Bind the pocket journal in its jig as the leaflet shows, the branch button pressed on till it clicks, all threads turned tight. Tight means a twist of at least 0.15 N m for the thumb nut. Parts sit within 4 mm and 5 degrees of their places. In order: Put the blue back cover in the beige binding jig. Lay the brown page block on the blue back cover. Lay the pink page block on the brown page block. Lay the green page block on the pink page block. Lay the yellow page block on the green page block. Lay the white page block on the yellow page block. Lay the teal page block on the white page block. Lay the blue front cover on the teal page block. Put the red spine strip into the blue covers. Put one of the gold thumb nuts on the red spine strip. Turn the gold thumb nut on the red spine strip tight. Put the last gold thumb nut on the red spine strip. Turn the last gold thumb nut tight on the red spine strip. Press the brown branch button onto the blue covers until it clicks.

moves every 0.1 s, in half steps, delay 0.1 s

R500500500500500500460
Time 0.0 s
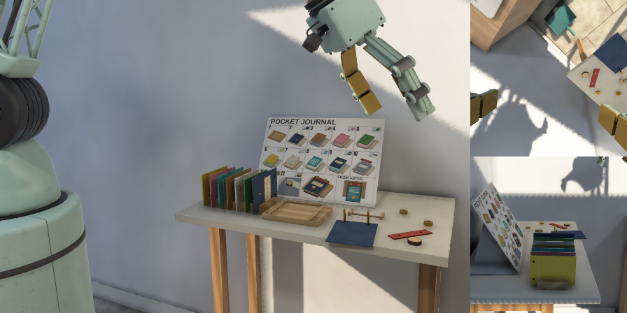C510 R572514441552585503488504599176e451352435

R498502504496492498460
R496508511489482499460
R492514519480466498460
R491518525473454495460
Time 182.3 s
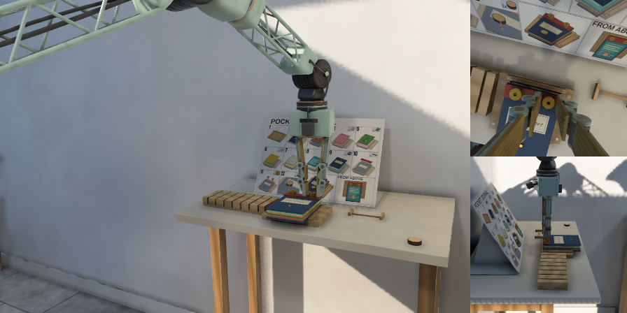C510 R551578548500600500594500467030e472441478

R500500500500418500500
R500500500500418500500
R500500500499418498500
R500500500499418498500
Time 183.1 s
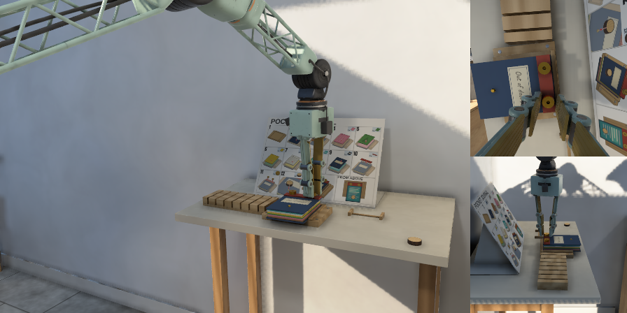C510 R551579548500600500564500577030e472441478

R500498500500418500500
R500500500500418500500
R500500500500418500500
R500500500500424500500
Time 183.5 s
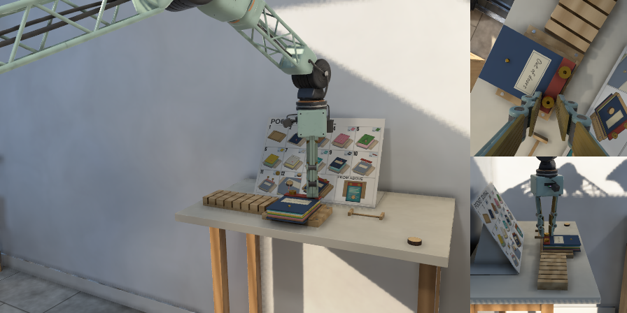C510 R551578548500600500509500600030e472441478

R500500500500452500500
hold
hold
R500500500500502500470
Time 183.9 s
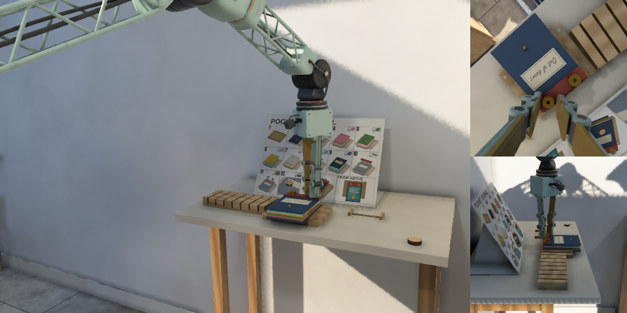C510 R551579548500600500480500598030e472441478

hold
hold
hold
hold
hold
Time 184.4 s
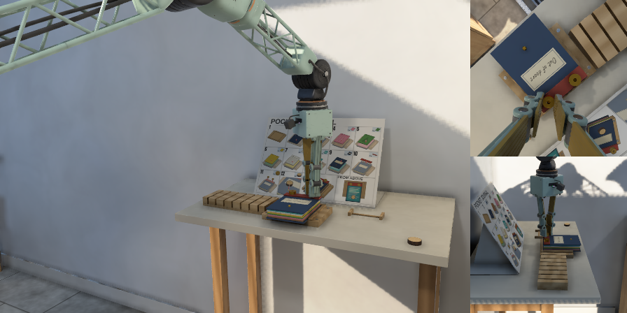C510 R551579548500600500480500598021e472441478

R500500500500506500500
R500500500500534500500
R500500500500564500500
R500500500500578500500
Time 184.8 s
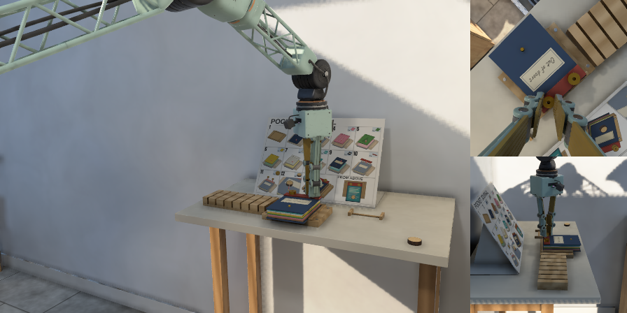C510 R551579548500600500490500599020e472442478

R500500500500580500500
R500500500500582500500
R500500500500582500500
R500500500500582500500
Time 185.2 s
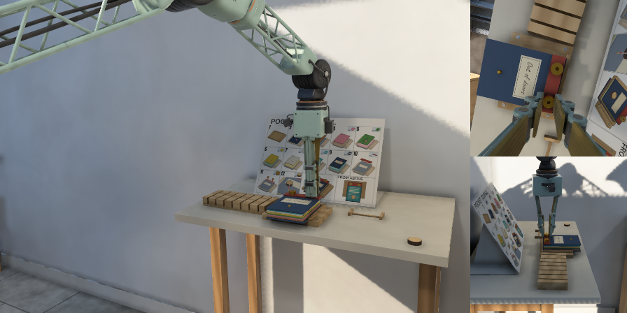C510 R551579548500600500547500588020e472442478

R500500500500582500500
R500500500500582500500
R500500500500582500500
R500500500500582500500
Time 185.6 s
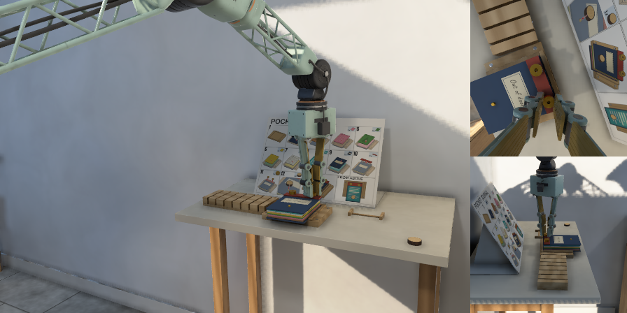C510 R551579548500600500589500546020e472442478

R500500500502582499500
R501500502502580499500
R501500502500582500500
R501500502500582500500
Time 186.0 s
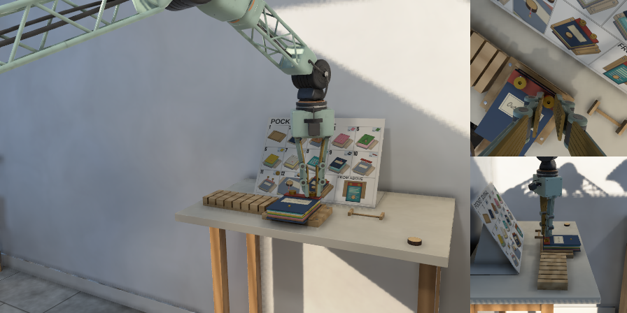C510 R551579548500600500599500487020e472441478

R500500500500582500500
R500500500500582500500
R501500502500582500500
R501500502500580500500
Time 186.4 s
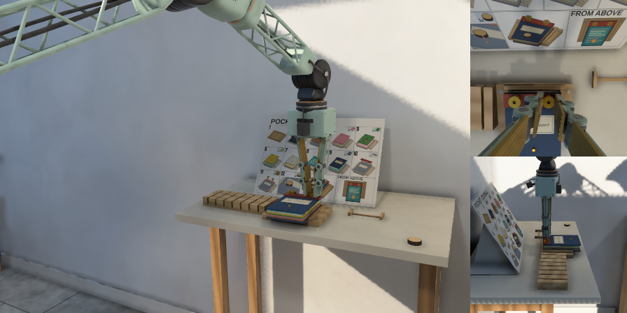C510 R551579548500600500569500427020e472442478

R501500502500580500500
R500500500502582499500
R500500500502582499500
R500500500500582500500
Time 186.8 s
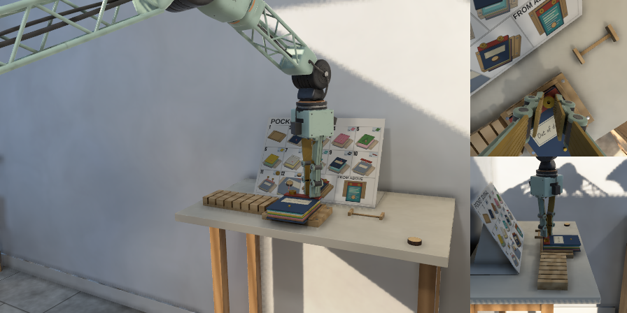C510 R551579548500600500523500403020e472441478

R501500502501582502500
R500500500501582502500
R502500499500582500500
R502500499500582500500
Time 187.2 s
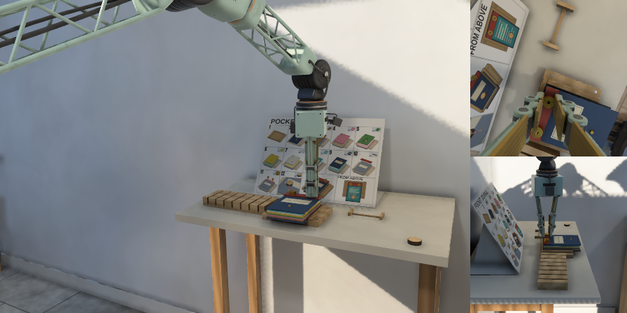C510 R551579548500600500464500407020e472442478

R500500500500582500500
R500500500500580500500
R500500500500580500500
R500500500500582500500
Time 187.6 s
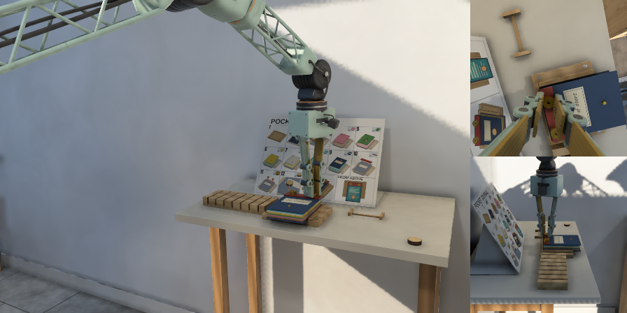C510 R551579548500600500417500444020e472442478

R500500500500582500500
R500500500500582500500
R500500500500582500500
R500500500500582500500
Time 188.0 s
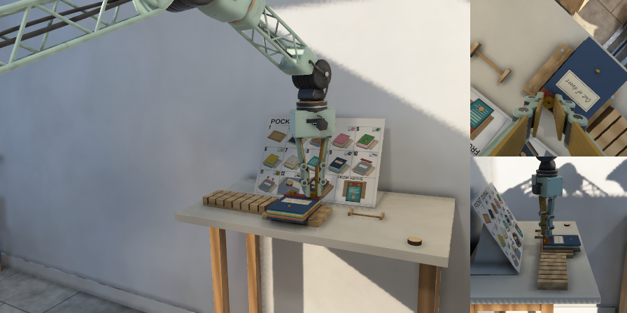C510 R551579548500600500400500501020e472442478

R500500500500580500500
R500500500500560500500
R500500500500528500500
hold
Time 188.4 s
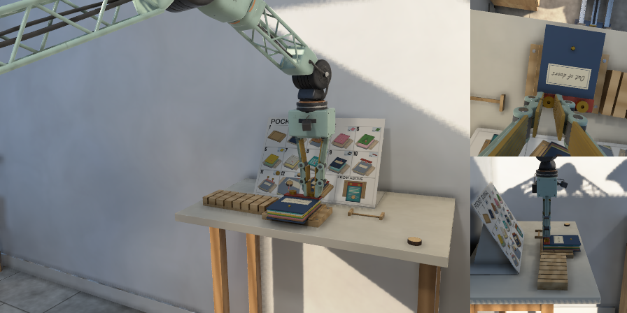C510 R551579548500600500415500553020e472442478

hold
R498500501500500500510
R498500501500500500509
hold
hold
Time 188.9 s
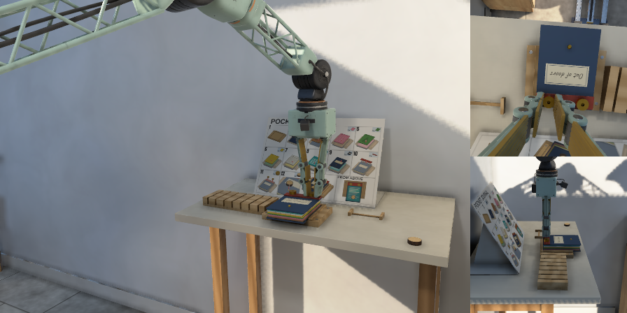C510 R551579548500600500417500555024e472442478

R502500499500492500500
R502500499500464500500
R500500500500434500500
R500500500500420500500
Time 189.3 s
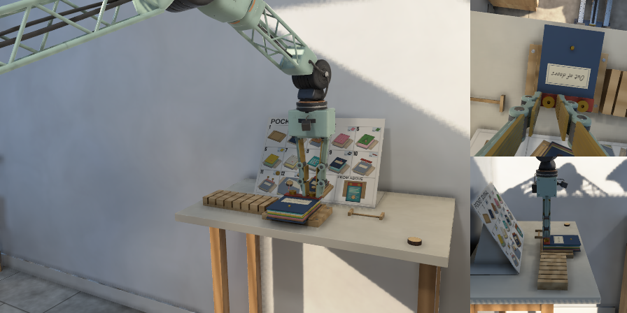C510 R551579548500600500411500546030e472442478

R500500500500418500500
R500500500500418500500
R500500500500418500500
R500500500500418500500
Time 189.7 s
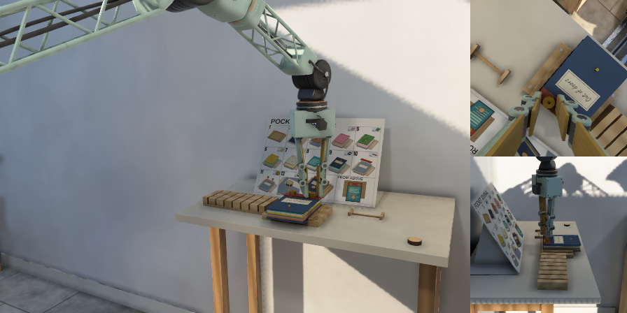C510 R551579548500600500401500488030e472442478

R500500500500418500500
R500500500500418500500
R500500500500418500500
R500500500500420500500
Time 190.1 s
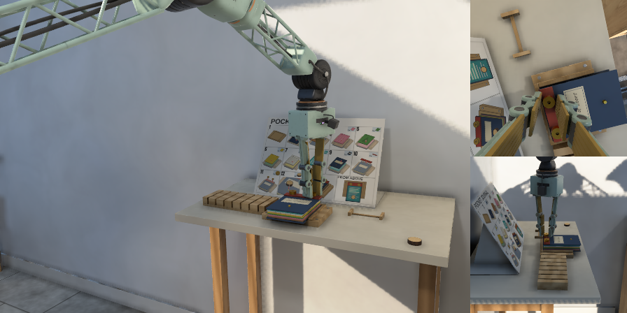C510 R551579548500600500425500433030e472442478

R500500500500420500500
R500500500500418500500
R500500500500418500500
R500500500500418500500
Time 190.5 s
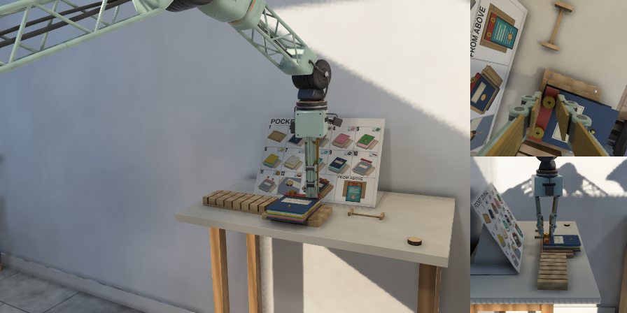C510 R551579548500600500476500403030e472441478

R500500500500418500500
R500500500500418500500
R500500500500420500500
R500500500500420500500
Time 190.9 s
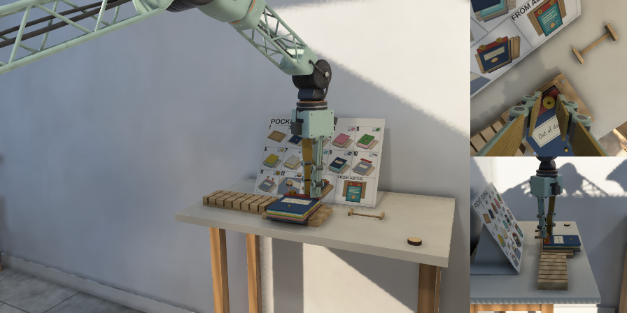C510 R551579548500600500543500410030e472442478

R500500500499418498500
R500500500499418498500
R500500500500418500500
R500500500500420500500
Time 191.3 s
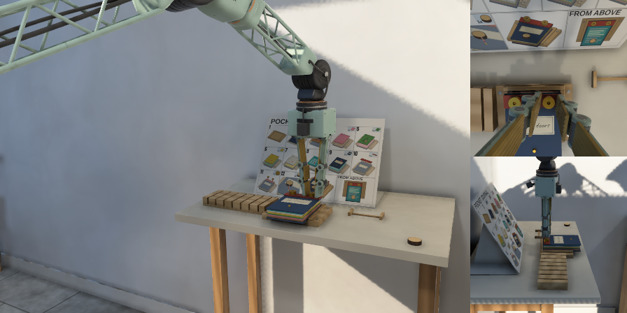C510 R551579548500600500582500443030e472442478

R500500500500420500500
R500498500500418500500
R500500500500418500500
R500500500500418500500
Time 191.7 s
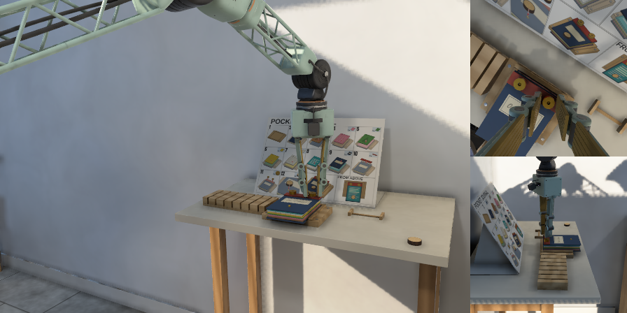C510 R551579548500600500600500500030e472441478

R500500500500418500500
R500500500500418500500
R500500500500420500500
R500500500500422500500
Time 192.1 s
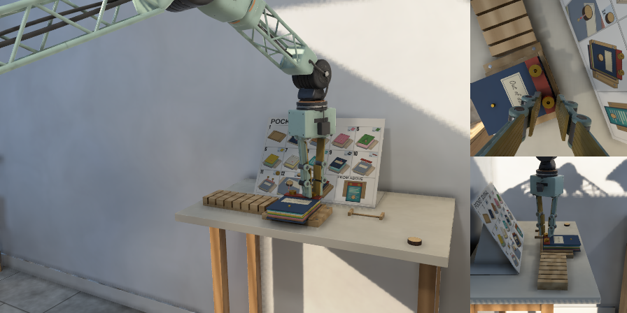C510 R551579548500600500582500557030e472442478

R500500500500448500500
hold
hold
R500500500500502500470
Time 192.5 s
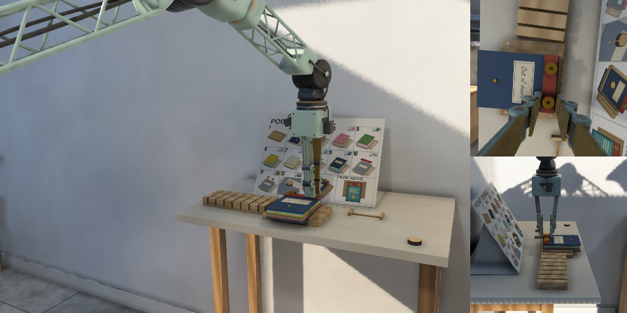C510 R551579548500600500555500584030e472442478

hold
hold
hold
hold
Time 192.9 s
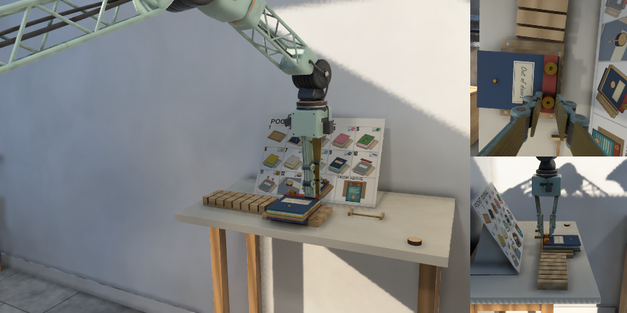C510 R551579548500600500555500583021e472442478

hold
R500500500500504500500
R500500500500530500500
R500500500500562500500
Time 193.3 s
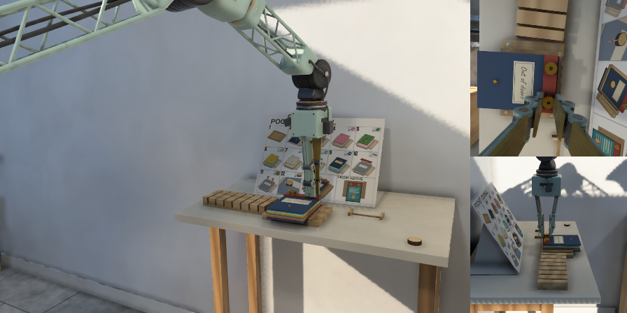C510 R551579548500600500556500583020e472442478

R500500500500580500500
R500500500500582500500
R500500500500582500500
R500500500500582500500
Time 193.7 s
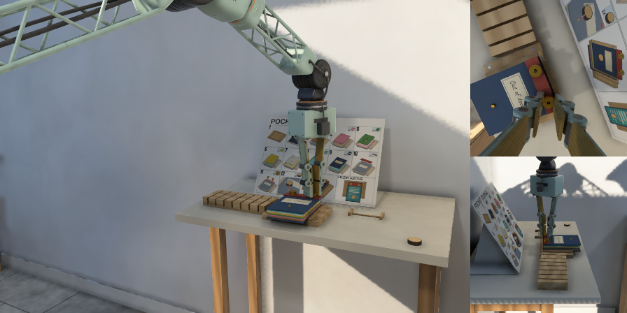C510 R551579548500600500590500544020e472441478

R500500500500582500500
R500500500500582500500
R500500500500582500500
R500500500500582500500
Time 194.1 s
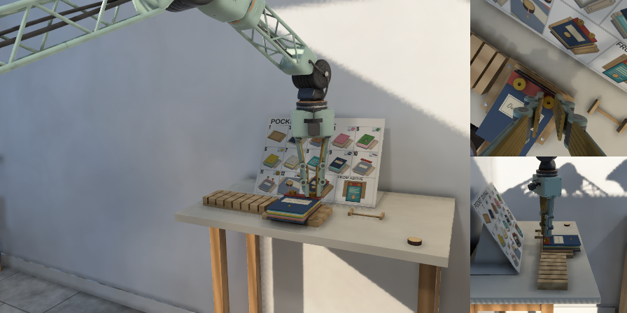C510 R551579548500600500599500485020e472442478

R500500500500582500500
R500500500500582500500
R500500500500582500500
R500500500500584500500
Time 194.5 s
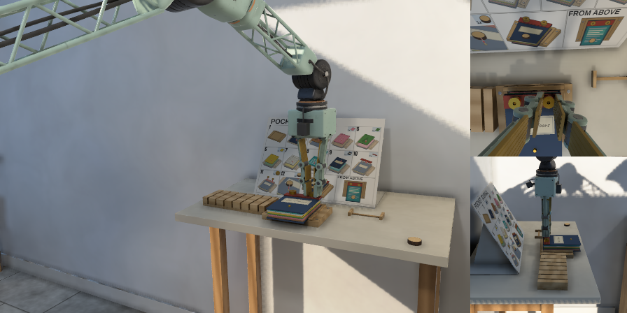C510 R551579548500600500573500431020e472442478

R500500500500584500500
R500500500500582500500
R500500500500582500500
R500500500500582500500
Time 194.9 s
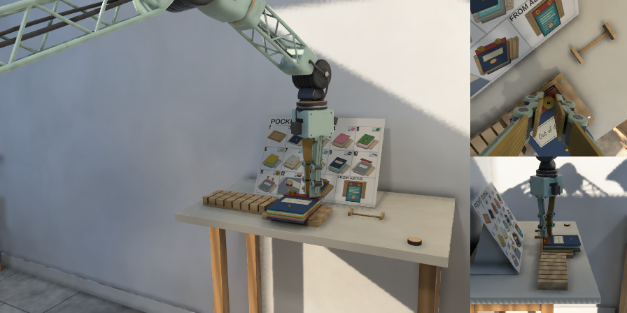C510 R552579548500600500520500402020e472442478

R500500500500582500500
R500500500500582500500
R498500501500582500500
R498500501500582500500
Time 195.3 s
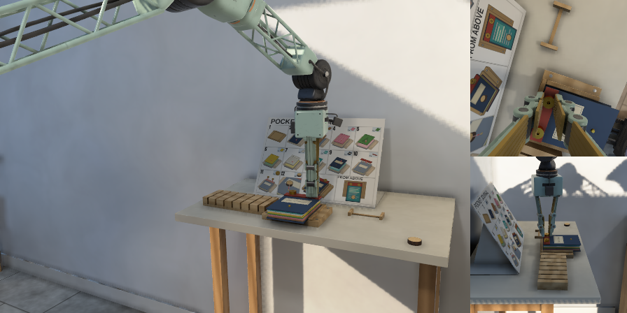C510 R552579548500600500460500408020e472442478

R500500500500580500500
R500500500500576500500
R500500500502570499500
R500500500502564499500
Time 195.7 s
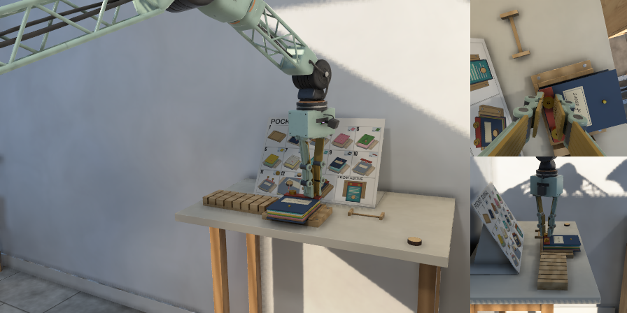C510 R551579548500600500416500445020e472442478

R500500500500558500500
R501500502500552500500
R501500502500538500500
R500500500500520500500
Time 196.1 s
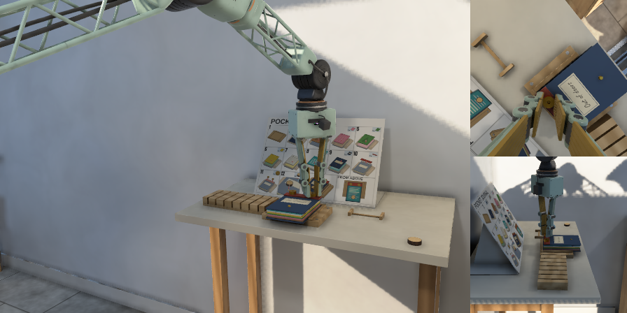C510 R551579548500600500401500488022e472442478

hold
hold
R500500500500500500511
hold
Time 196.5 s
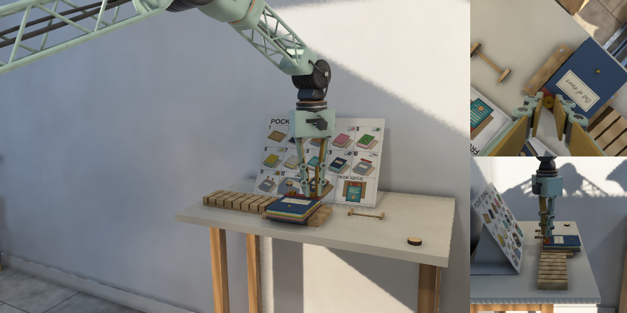C510 R551579548500600500400500493022e472442478

hold
hold
hold
R500490500
R503478498502498499500
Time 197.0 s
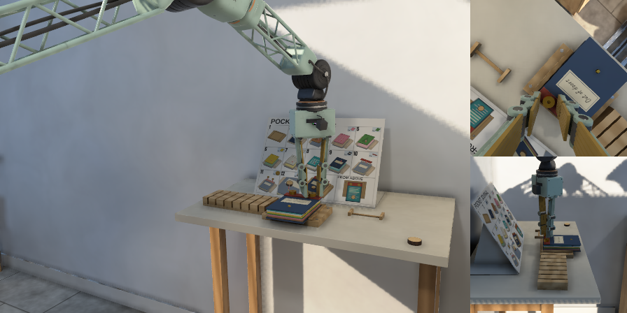C510 R551579548500600500400500493033e472442478

R512466483502486496500
R524464466504470492519
R541476442506452485500
R553494422507438479500
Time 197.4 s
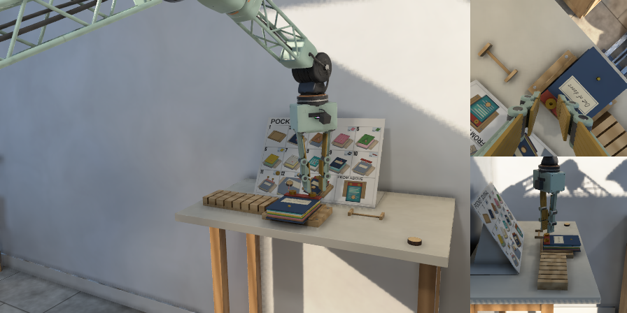C510 R554573544503600501402503482033e471435474

R558510416504430476500
R558510416502430473500
R555510418499434470500
R555510418496436470500
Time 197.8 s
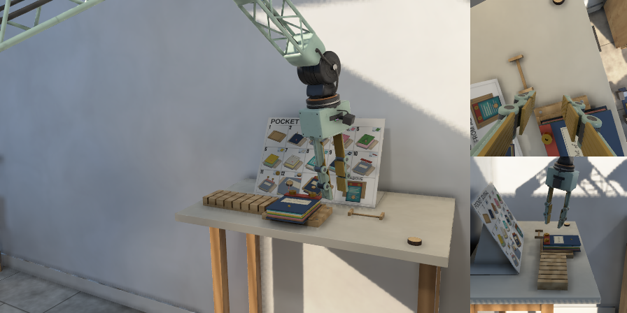C510 R565574528517598510423519439052e473423462

R555512421494436469500
R554512424490440467500
R550510428488444466500
R545510434488450469500
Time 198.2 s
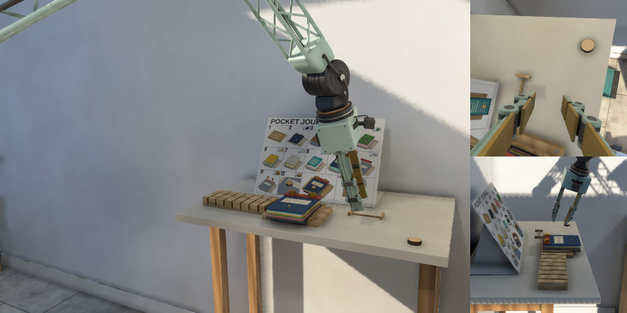C510 R577576511531593518465529411052e477417451

R543510438486456470500
R541508442485458471500
R539508443484458470500
R544508437482458468500
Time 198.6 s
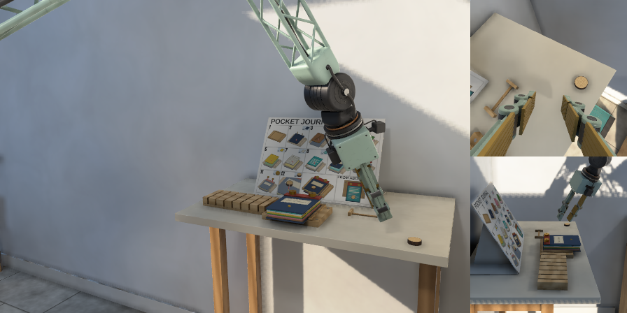C510 R586578498544587523504524403052e480416443

R545510434481458466500
R544508440482464471500
R531506455484476477500
R517504476489486486500
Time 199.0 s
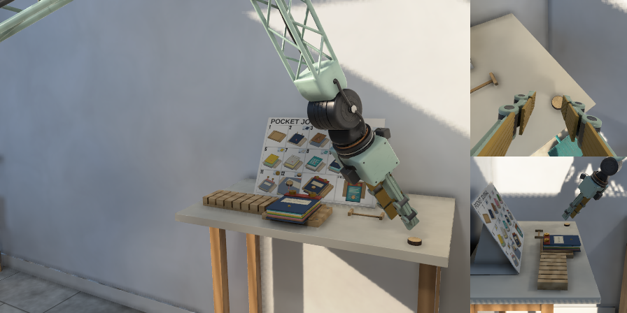C510 R595580486555579527536507407052e485417435

R507502489
hold
hold
R508514504500502500494
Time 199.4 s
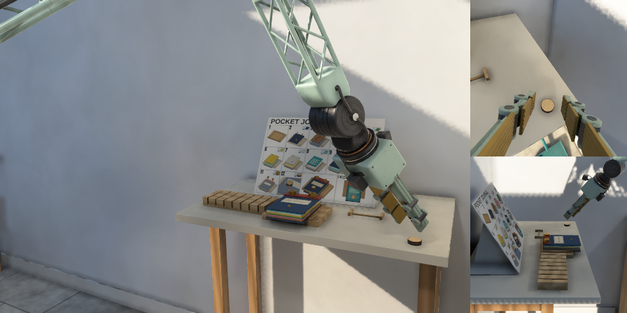C510 R597580483558577528543500410052e487418433

R516526508
R523544510
R522546508
R515540506
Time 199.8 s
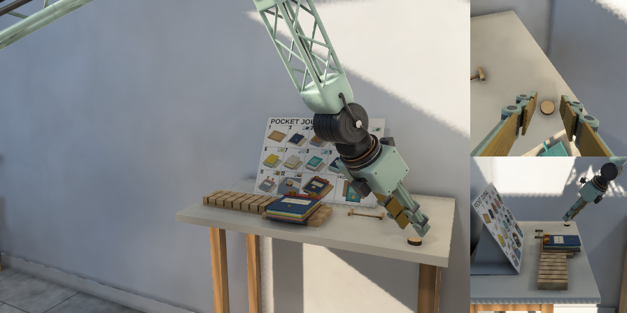C510 R600585484558577527542500409046e489423434

R507522502
R500506500
hold
hold
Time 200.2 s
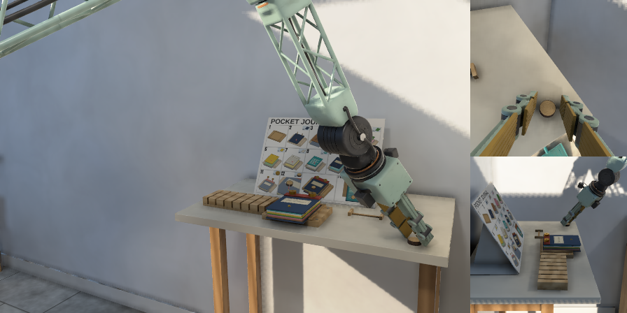C510 R602591485558577527542500409046e492428436

hold
R500500500500502500460
R500500500500502500460
R500500500500500500460
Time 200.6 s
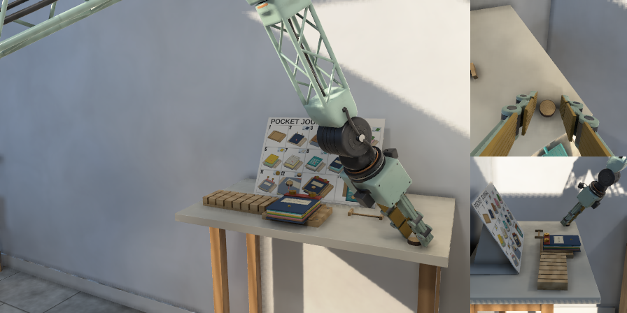C510 R602591485558577527541500409045e492428436

R500500500500500500460
hold
hold
R500492500
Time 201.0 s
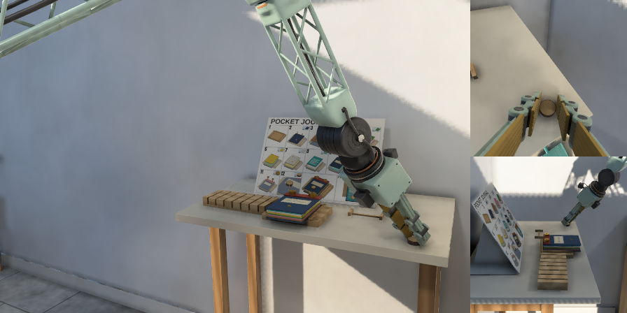C510 R602591485559577527541500409031e492428436

R500476500
R491458505500498500500
R476444514500496500500
R449444532500494500500
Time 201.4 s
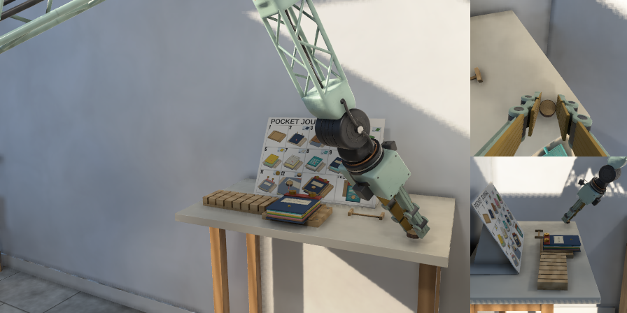C510 R600585485559576527542500409031e490425435

R417460550498490501500
R399476562498488501500
R391484568498486501500
R389486570500486503500
